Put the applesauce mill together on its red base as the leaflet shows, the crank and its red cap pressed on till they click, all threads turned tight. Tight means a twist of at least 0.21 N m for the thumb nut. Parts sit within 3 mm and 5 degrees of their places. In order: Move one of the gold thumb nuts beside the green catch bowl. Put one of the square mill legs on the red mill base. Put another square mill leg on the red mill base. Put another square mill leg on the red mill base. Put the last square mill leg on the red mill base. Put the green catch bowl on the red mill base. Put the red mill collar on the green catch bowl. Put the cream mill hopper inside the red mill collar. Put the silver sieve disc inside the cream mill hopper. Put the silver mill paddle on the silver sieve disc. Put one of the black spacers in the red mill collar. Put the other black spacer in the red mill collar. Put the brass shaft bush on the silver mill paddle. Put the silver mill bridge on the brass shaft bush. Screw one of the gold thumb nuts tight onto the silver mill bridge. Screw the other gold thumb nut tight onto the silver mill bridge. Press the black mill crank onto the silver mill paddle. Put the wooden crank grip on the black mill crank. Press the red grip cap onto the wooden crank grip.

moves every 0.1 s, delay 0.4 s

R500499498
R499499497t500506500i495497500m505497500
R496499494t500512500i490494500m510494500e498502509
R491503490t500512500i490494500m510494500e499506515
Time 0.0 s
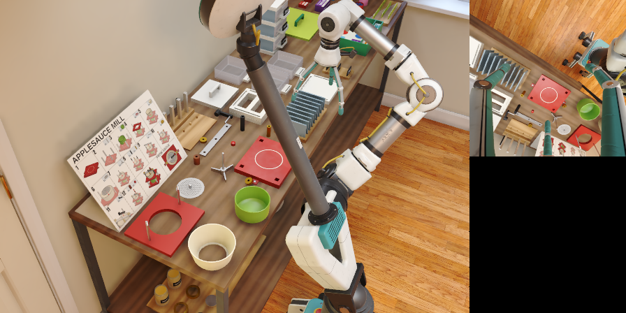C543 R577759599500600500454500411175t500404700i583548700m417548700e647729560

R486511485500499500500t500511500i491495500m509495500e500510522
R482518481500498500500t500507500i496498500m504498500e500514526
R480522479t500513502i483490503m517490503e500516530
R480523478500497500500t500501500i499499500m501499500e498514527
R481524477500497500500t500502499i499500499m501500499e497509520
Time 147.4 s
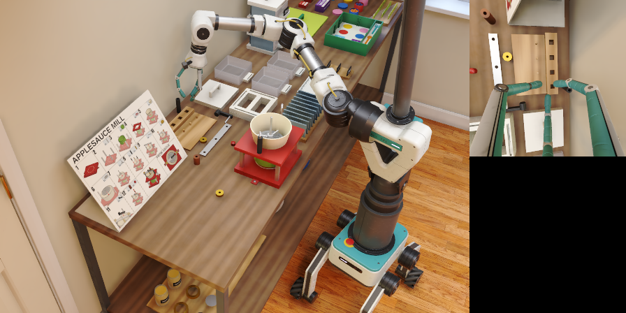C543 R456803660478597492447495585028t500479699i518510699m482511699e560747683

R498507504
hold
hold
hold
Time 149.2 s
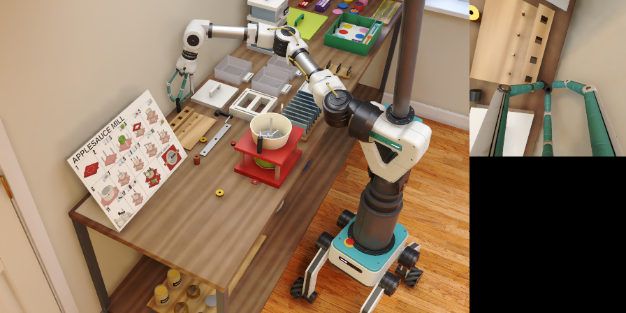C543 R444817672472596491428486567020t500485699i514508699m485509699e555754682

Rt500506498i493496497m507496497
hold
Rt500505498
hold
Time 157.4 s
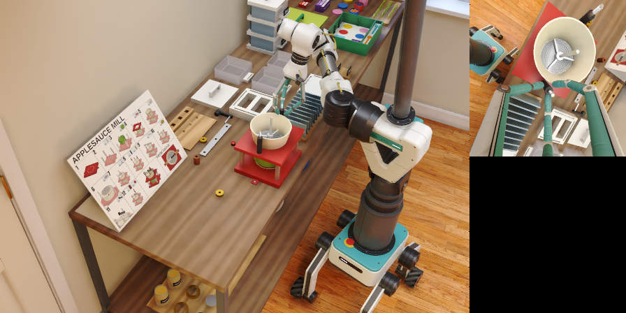C543 R546786614478597489414486549022t500483699i516509699m485509699e590763692

R501464499503500496500
R500462499505500490500
R498462498507500485500e475448487
R497467498508500483500e480447484
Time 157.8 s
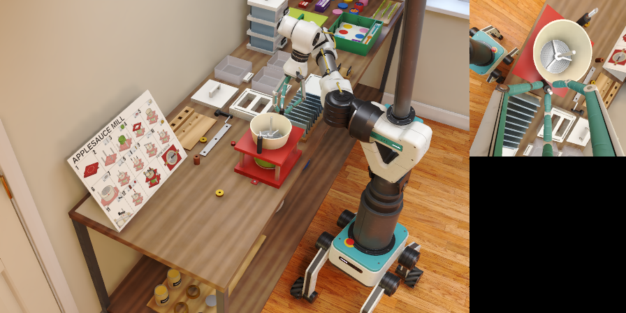C543 R546782614478597489414486549024t500481699i516509699m484509699e589761691

R498473498508500485500e489452484
R499482498e496468489
hold
hold
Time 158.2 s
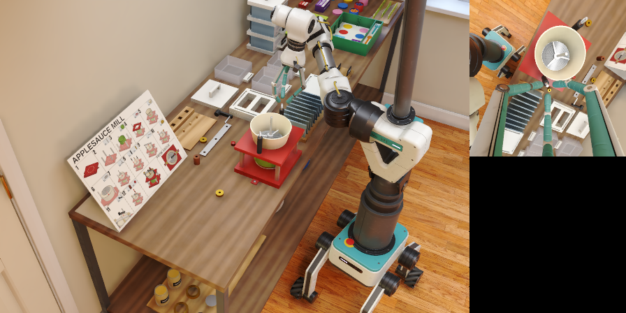C543 R546771614489599494413493549024t500481699i516509699m484509699e583748689

hold
hold
R502498500500500500500
B499500499
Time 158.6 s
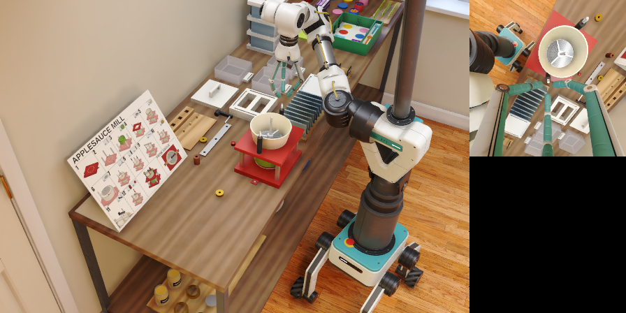C543 R546765614499600500412499548024t500481699i516509699m484509699e581735685

B492501489
R502499500 B481503475
B474504467
B478504472
B489502487
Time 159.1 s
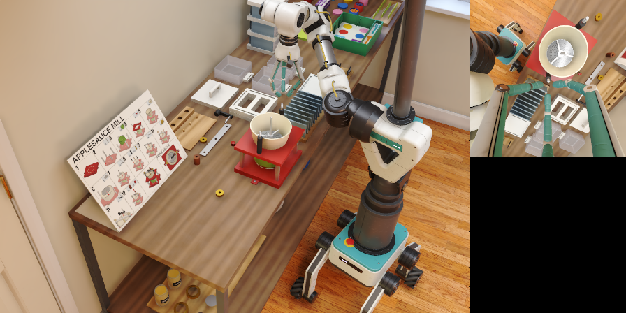C543 R546765614500600500413500549024t500481699i516509699m484509699e581735685

hold
hold
hold
hold
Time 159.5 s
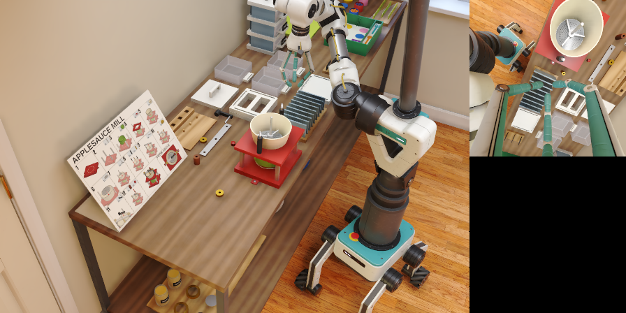C543 R558765629499600499417499556024t500481699i516509699m484509699e597735695

hold
hold
R501497504e506502501
R501497511500501501500e515502502
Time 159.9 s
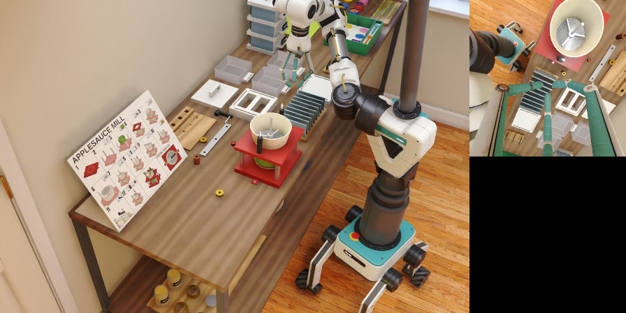C543 R557765628499600500417500556024t500481699i516509699m484509699e598735696

R499503526499504501500e531511505
R497513541498507502500t500499500i501501500m499501500e543522507
R494523547497509503500e543534509
R491531544497510503500t500499500e535539509
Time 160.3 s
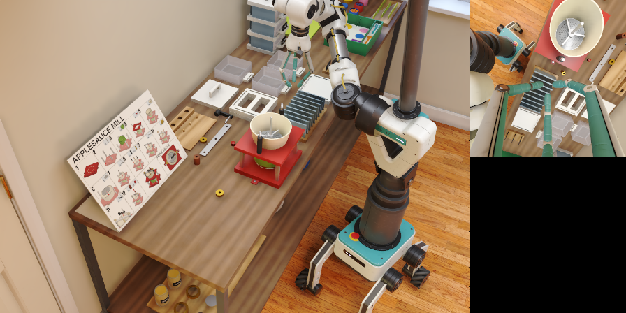C543 R557765629500600500417500556024t500481699i516509699m484509699e598735696

R486539528497512503500
R481547511497513503500
R477553494497514504500
R475557483496515504500
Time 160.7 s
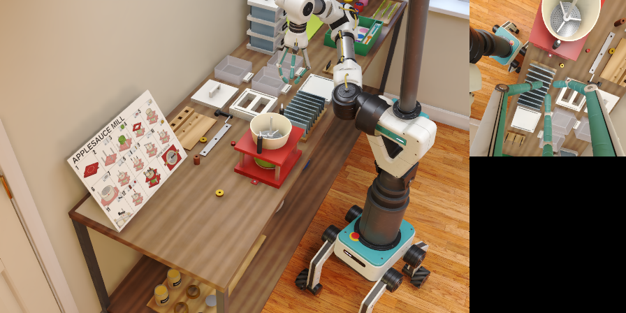C543 R555769640497600498421500562026t500481699i517510699m483510699e609740697

R474560477496514504500
R475561475496513503500
R477560477496512503500e484525505
R481556481496510503500e483532505
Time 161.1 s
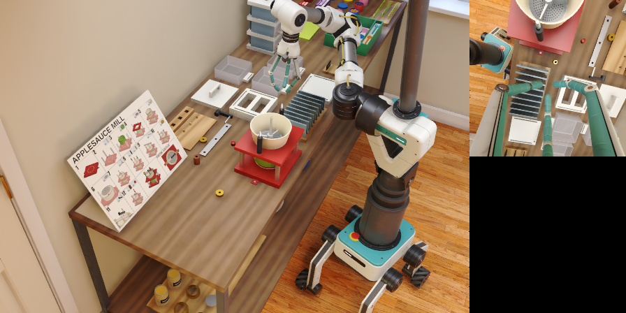C543 R548785644494600494431500572027t500480699i517510699m483510699e615750700

R488545487e488530504
R494533493
R499520496
hold
